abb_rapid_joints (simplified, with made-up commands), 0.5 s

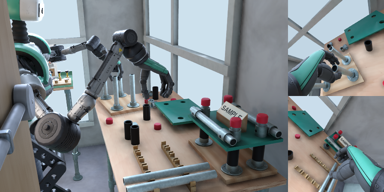R joints 37 56 4 115 64 -101 13, 464 -351 281, 0 0 -100, 99 16 0, 44, tips 15 18 125, 21 77 126, 3 76 126, -13 77 122, -28 79 109. L joints 62 69 -50 133 53 -92 68, 439 232 197, 0 0 -100, -97 -23 0, 23, tips 15 -27 125, 24 -66 125, 6 -65 126, -10 -40 66, -21 -39 59. Torso joints 293. Base. Camera 183 -1182 566, 27 91 -32, 96 -29 -3
T_ROB_R: MoveAbsJ [37.0,56.0,3.6,115.3,63.5,-100.8,13.0], v10, fine, tool0;
T_ROB_R: g_MoveTo 43.8;
T_ROB_R: Set_thumb [15.1,17.6,124.7];
T_ROB_R: Set_index [21.4,76.5,125.6];
T_ROB_R: Set_middle [3.4,76.3,125.7];
T_ROB_R: Set_ring [-12.6,76.8,122.0];
T_ROB_R: Set_little [-27.6,78.5,109.1];
T_ROB_L: MoveAbsJ [61.8,68.7,-49.8,133.3,52.9,-92.0,68.1], v10, fine, tool0;
T_ROB_L: g_MoveTo 23.2;
T_ROB_L: Set_thumb [15.5,-27.3,124.6];
T_ROB_L: Set_index [24.1,-66.0,125.1];
T_ROB_L: Set_middle [5.9,-65.0,125.7];
T_ROB_L: Set_ring [-9.7,-40.5,65.5];
T_ROB_L: Set_little [-21.3,-39.0,59.5];
Set_torso [292.7];
Set_base [0.0,0.0,0.0];

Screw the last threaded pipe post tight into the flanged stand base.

T_ROB_R: MoveAbsJ [37.1,56.0,3.5,115.2,63.5,-100.8,13.0], v10, fine, tool0;
T_ROB_R: g_MoveTo 44.1;
T_ROB_R: Set_thumb [15.2,17.4,124.7];
T_ROB_R: Set_index [21.4,77.2,125.5];
T_ROB_R: Set_ring [-12.6,76.3,122.0];
T_ROB_R: Set_little [-27.7,78.6,109.1];
T_ROB_L: MoveAbsJ [56.7,76.9,-44.2,119.5,93.6,-65.5,-10.5], v150, fine, tool0;
T_ROB_L: g_MoveTo 3.8;
T_ROB_L: Set_thumb [17.1,-55.1,114.1];
T_ROB_L: Set_index [21.5,-52.3,120.6];
T_ROB_L: Set_middle [5.6,-49.9,118.5];
T_ROB_L: Set_ring [-9.7,-40.5,61.7];
T_ROB_L: Set_little [-20.3,-39.5,55.6];
Set_base [-0.1,0.0,0.0];
